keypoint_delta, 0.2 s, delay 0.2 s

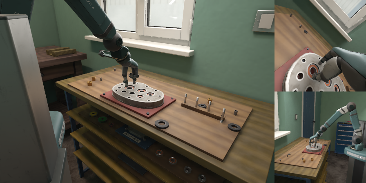R -31 310 791, 0 100 0, 65 0 76, 22, tips 15 22 126, 14 74 127, 7 44 74. Base. Camera 385, 0 41 91, 100 -1 0

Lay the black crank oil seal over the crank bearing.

R500500500468501462532501538t501466497i501532496m500500500 B500500500
